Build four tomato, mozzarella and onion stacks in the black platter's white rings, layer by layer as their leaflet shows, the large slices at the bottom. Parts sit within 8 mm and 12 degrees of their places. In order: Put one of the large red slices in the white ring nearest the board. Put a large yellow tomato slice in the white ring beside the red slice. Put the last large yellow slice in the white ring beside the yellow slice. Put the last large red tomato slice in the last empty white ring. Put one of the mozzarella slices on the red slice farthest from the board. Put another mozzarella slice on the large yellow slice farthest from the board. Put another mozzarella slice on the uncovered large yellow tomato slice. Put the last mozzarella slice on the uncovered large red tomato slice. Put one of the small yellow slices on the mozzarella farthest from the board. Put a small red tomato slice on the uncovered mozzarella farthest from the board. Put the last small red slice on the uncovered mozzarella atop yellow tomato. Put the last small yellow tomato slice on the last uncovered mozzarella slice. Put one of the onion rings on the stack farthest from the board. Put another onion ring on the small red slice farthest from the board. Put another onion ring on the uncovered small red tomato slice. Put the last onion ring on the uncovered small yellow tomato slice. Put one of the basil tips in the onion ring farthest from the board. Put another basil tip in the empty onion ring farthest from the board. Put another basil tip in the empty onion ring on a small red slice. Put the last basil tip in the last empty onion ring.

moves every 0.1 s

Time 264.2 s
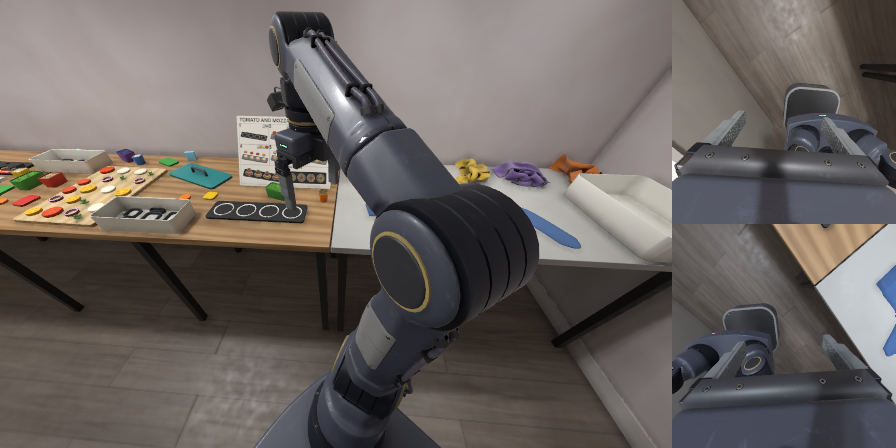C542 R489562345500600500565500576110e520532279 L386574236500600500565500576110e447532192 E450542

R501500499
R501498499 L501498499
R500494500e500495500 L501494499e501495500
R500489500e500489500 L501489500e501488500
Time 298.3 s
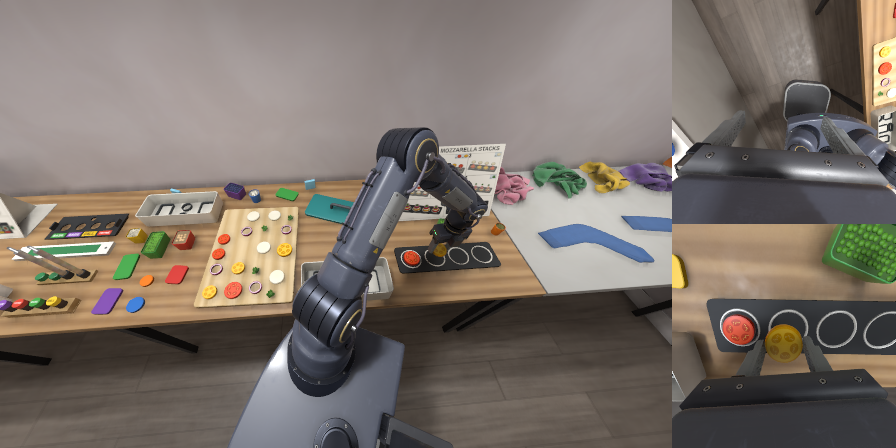C552 R594673355500600499599500516054e534563343 L390570200500600500535500594110e462529179 E430552

R509516500
R502509500
R500502499500501500500
R499499499
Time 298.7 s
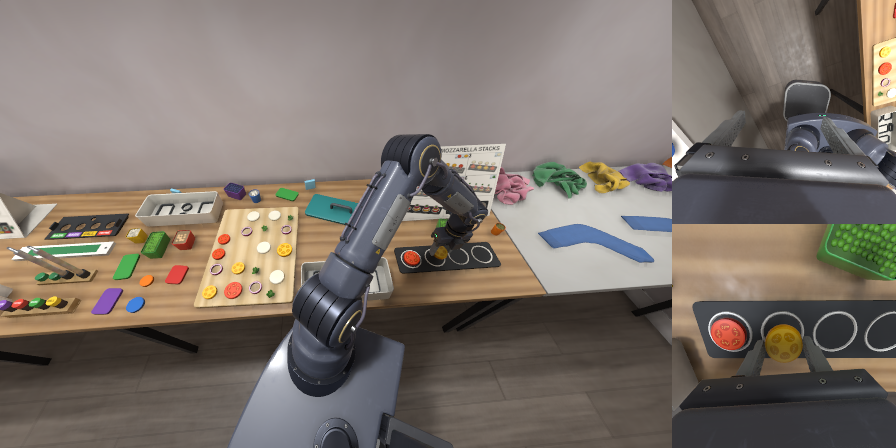C552 R595676355500600500599500514054e537567344 L390570200500600500535500594110e462529179 E430552

hold
hold
hold
R499505499
R499512499
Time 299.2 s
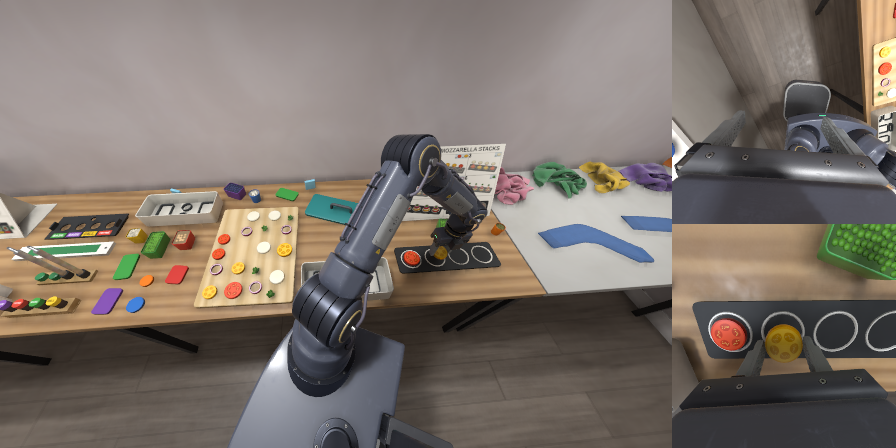C552 R595677355500600500599500514054e537567344 L390570200500600500535500594110e463529179 E430552

R499517499
R499518499
R499513499
R500506500501500499517
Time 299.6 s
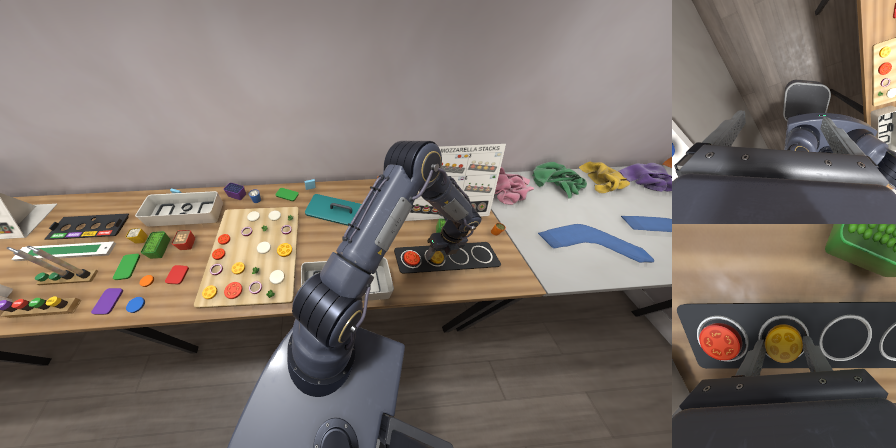C552 R594684355500600500599501514054e539571345 L390570200500600500535500594110e462529179 E430552

R500502500
R499500499500500500500
hold
hold
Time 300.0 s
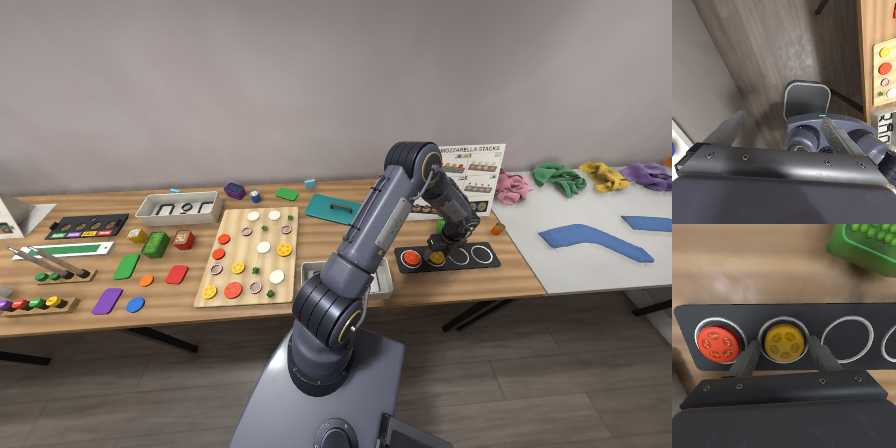C552 R594685355500600500599500514071e540571345 L390570200500600500535500594110e462529179 E430552

hold
R499490499
R497480500
R487471502500499500500
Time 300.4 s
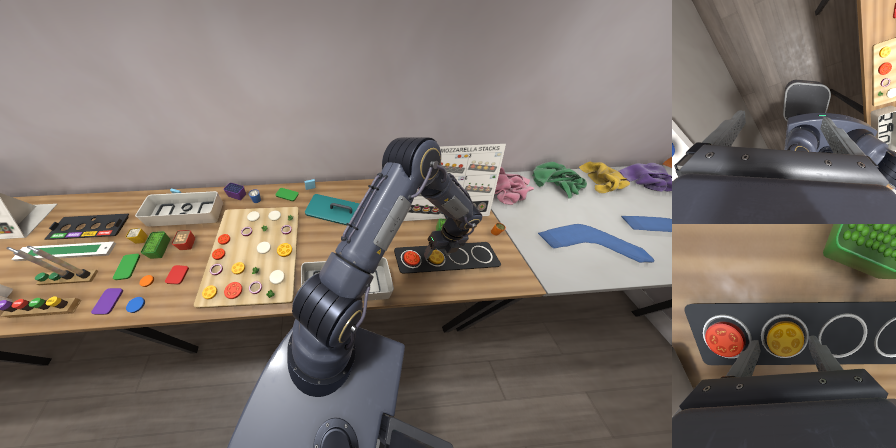C552 R593680355500600500599500514071e538569345 L390570200500600500535500594110e462529179 E430552

R475468504
R462471505500499500500
R452477507500498500500
R447483507
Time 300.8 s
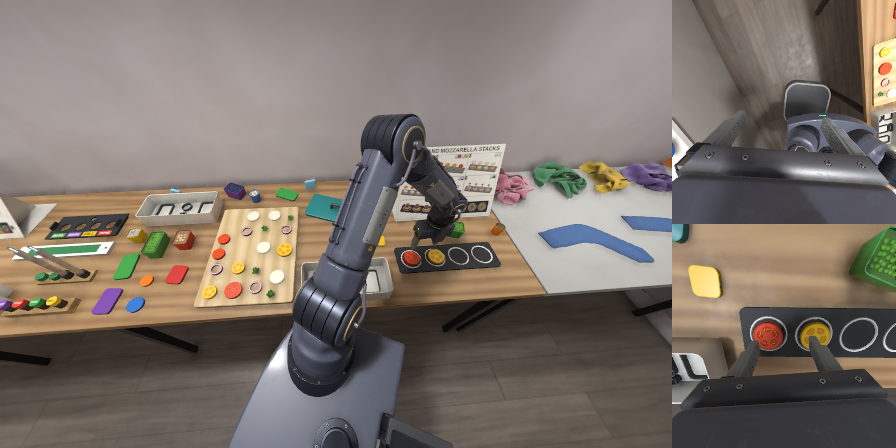C552 R576668359500600500599500517071e525556341 L390570200500600500535500594110e463529179 E430552

R446488507500498500500
R444491507
R445492506500498501500
R445494505
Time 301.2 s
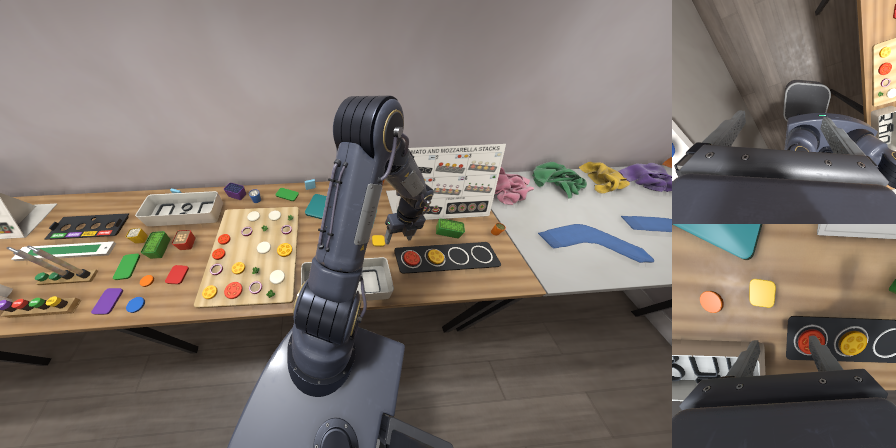C552 R553665362500600500598500519071e513546335 L390570200500600500535500594110e463529179 E430552

R444495504499498500500
R444496504499498500500
R445497504500498501500
R444498503
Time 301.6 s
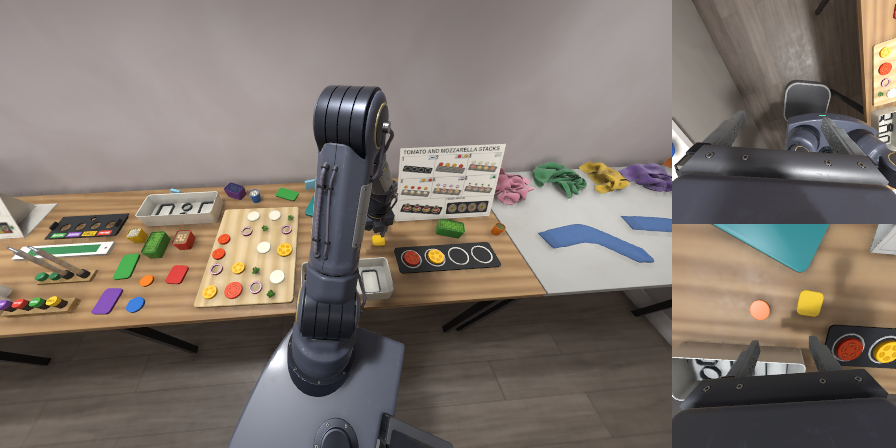C552 R529664364500600500598500522071e505540329 L390570200500600500535500594110e463529179 E430552

R443498502500498500500
R444499502500498500500
R444500501
R444501500500499501500
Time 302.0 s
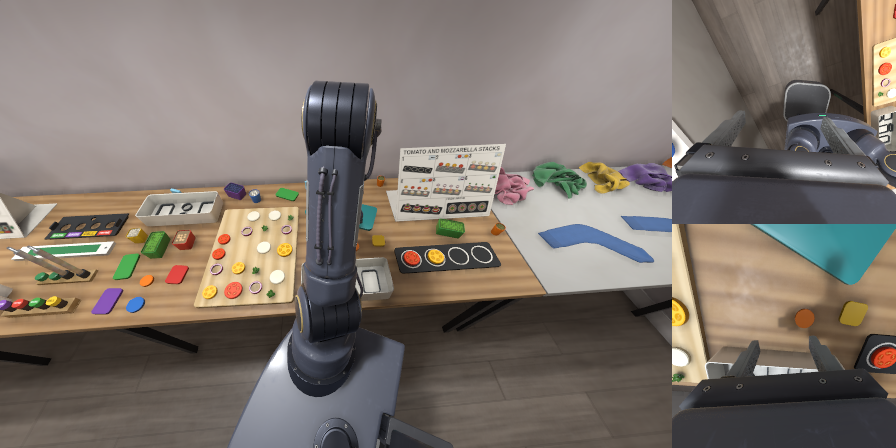C552 R507663366501600500597499524071e501538326 L390570200500600500535500594110e463529179 E430552

R444502499500498501500
R445503499500498500500
R444504498
R445506498500499501500
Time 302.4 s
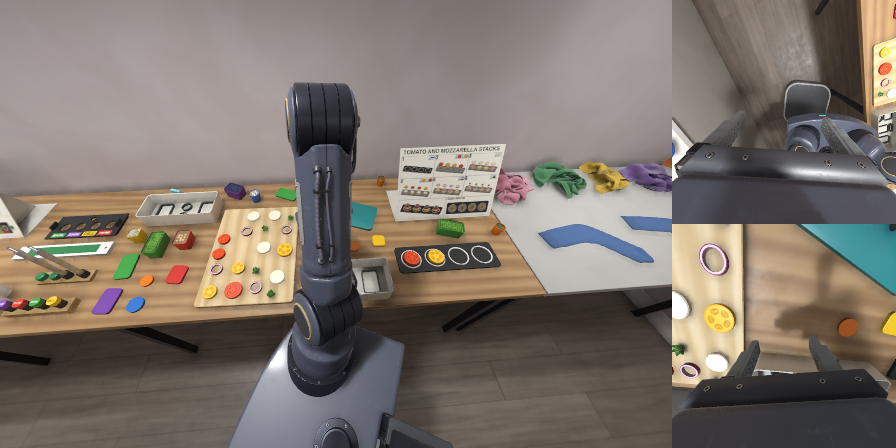C552 R483665366501600500596499526071e495539328 L390570200500600500535500594110e463529179 E430552

R446508497500498501500
R446511496
R448514496500498500500
R458520497
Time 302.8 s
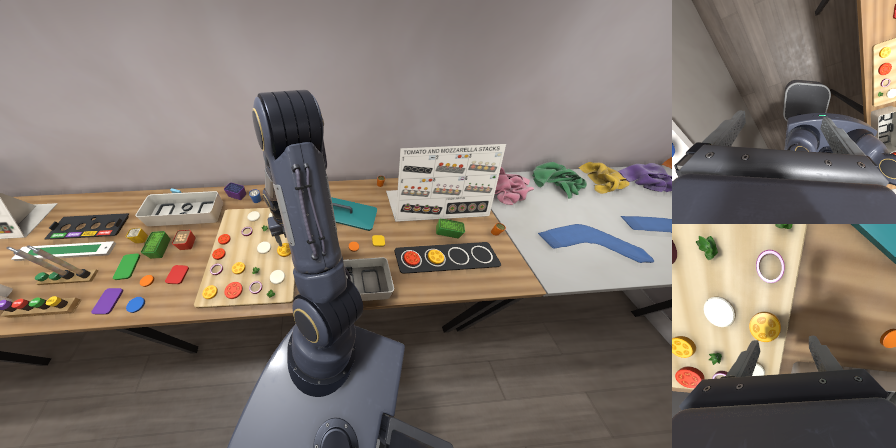C552 R457671365501600500596499529071e482543333 L390570200500600500535500594110e463529179 E430552

R469524497500498501500
R484522498
R495518499
R500510499
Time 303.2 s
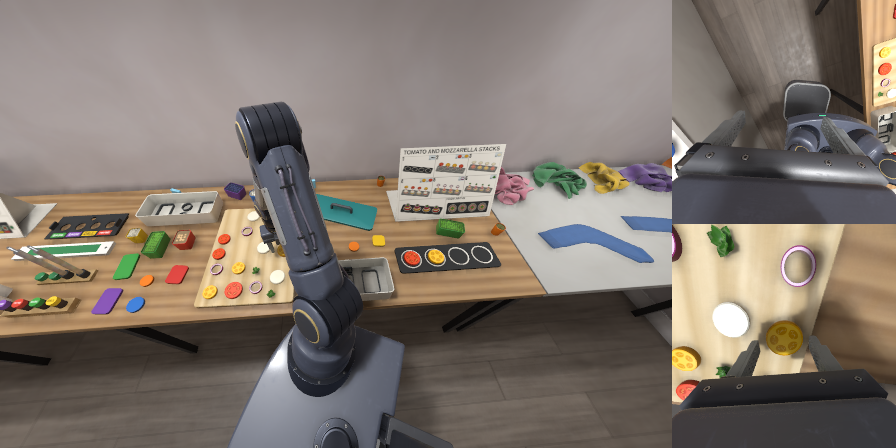C552 R451680364500600500595500531071e472550338 L390570200500600500535500594110e463529179 E430552

hold
hold
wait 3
R501499500
R502499500
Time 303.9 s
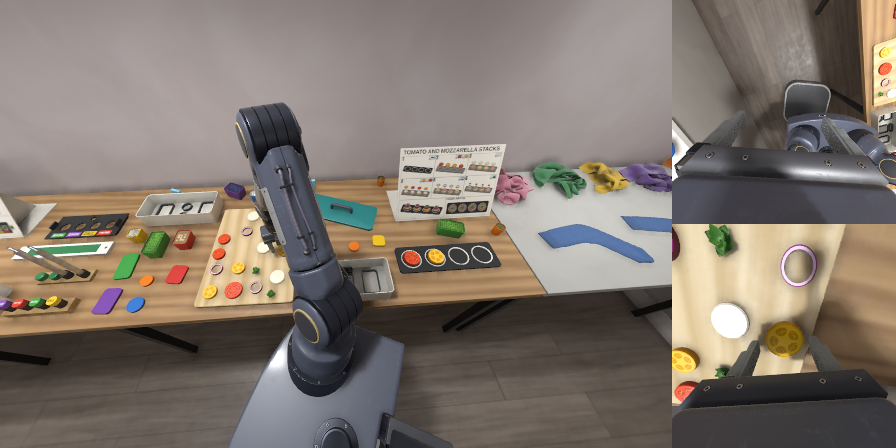C552 R451680364500600500595500531071e472551339 L390570200500600500535500594110e463529179 E430552

hold
hold
hold
R500504499
R501509499
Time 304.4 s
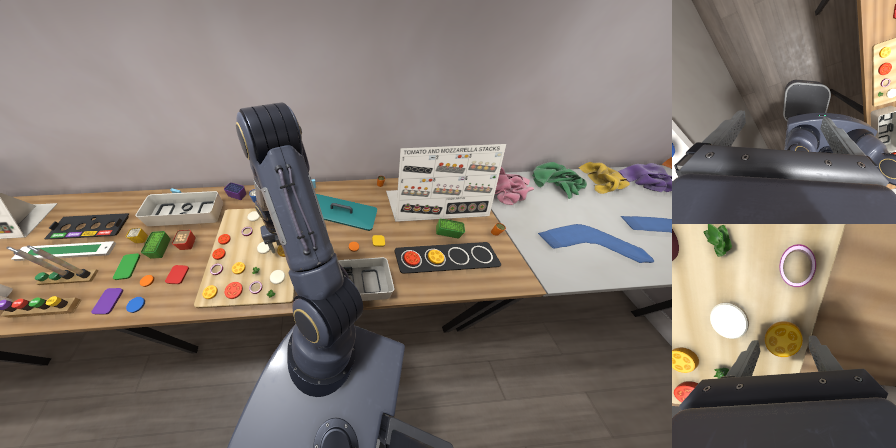C552 R451681364500600500595500531071e472551339 L390570200500600500535500594110e463529179 E430552

R501509499
R501505499
R501502499
hold
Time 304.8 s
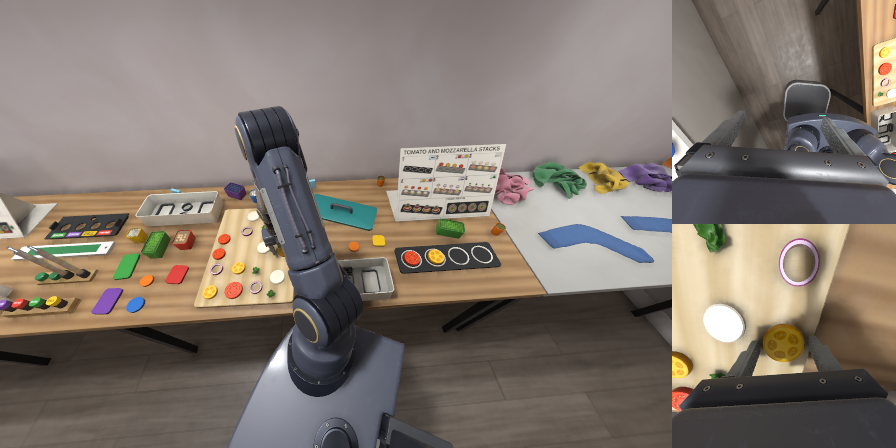C552 R451684364500600500595500531071e470553341 L390570200500600500535500594110e463529179 E430552

hold
R500499500501500500495
hold
R501499499500500500500
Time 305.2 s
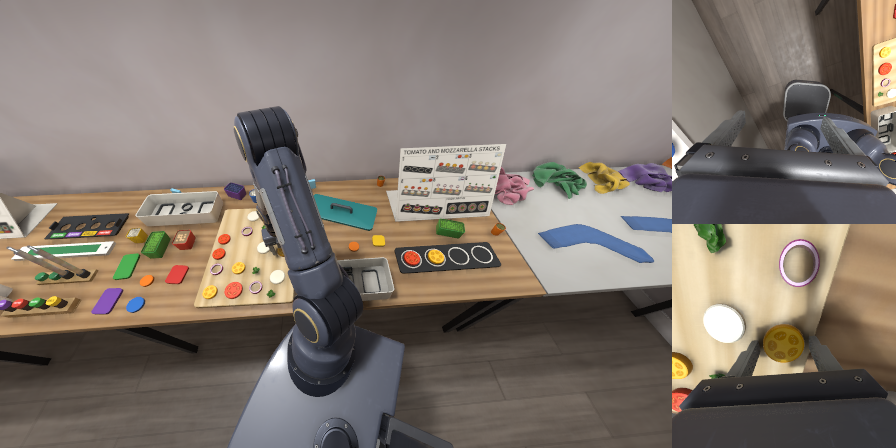C552 R451684364500600500595500531071e470553341 L390570200500600500535500594110e463529179 E430552

R501499499
hold
R500499500500500500495
hold
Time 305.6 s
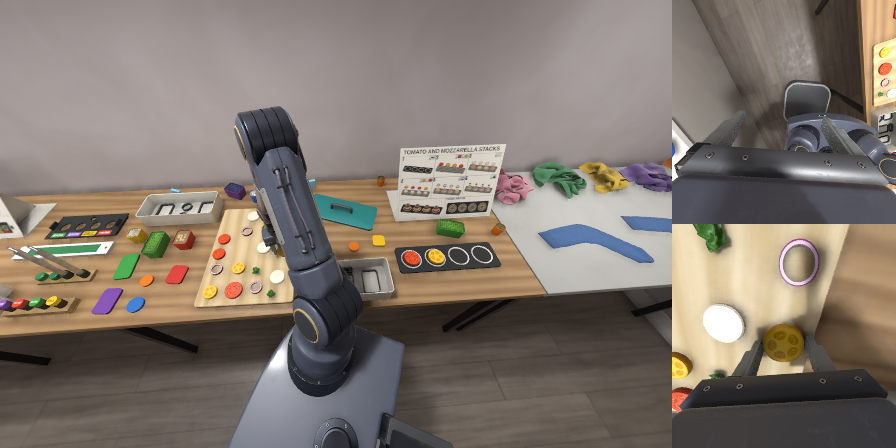C552 R451684364500600500595500531061e470553341 L390570200500600500535500594110e463529179 E430552

R500499499500500500495
hold
R501500499500500500495
hold
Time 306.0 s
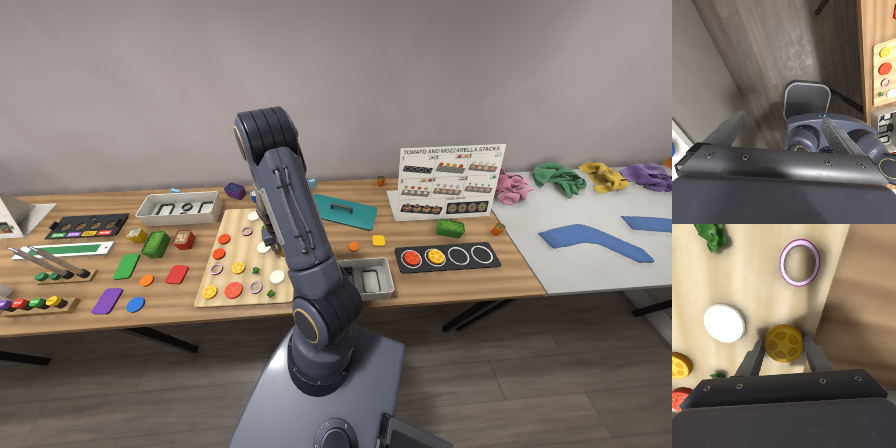C552 R451684364500600500595500531055e470553341 L390570200500600500535500594110e463529179 E430552

hold
hold
hold
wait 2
R502490499
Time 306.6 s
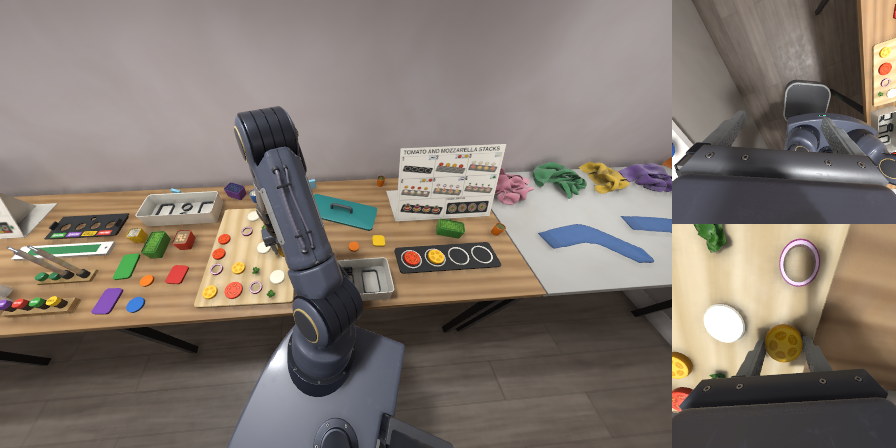C552 R451684364500600500595500531053e470553341 L390570200500600500535500594110e463529179 E430552

R504480499
R514473500
R526471500500501500500
R539475500500502500500
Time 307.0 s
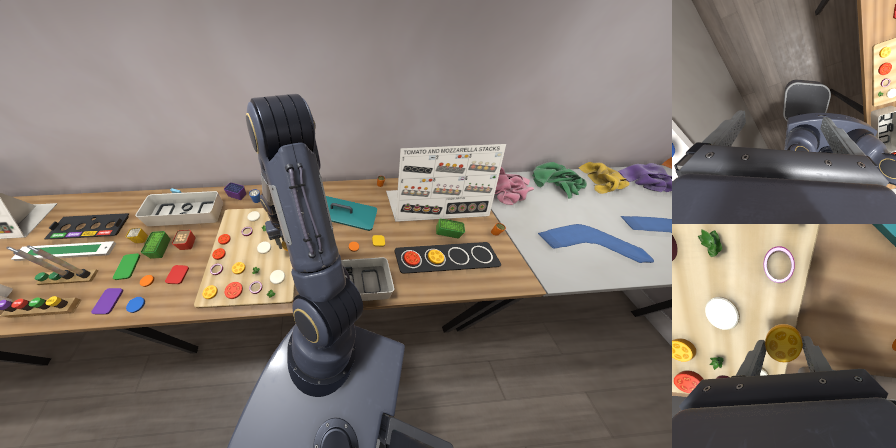C552 R459673364500600500596500530053e478546335 L390570200500600500535500594110e463529179 E430552

R548480500500503500500
R553485500500503500500
R554488500500503500500
R555490500
